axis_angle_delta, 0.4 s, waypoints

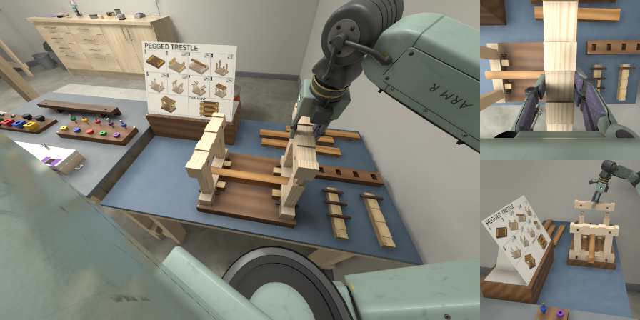R 605 71 294, 27 10 -96, 35 -94 0, 44. Base. Head 31 49. Camera 223 40 574, 56 34 -75, 52 -85 0

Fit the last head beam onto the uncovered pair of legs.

position: 0.0 0.1 0.1; rotation: -0.99 -0.11 -0.02 0.1; gripper: 3.2
base: -0.3 -1.7 0.0
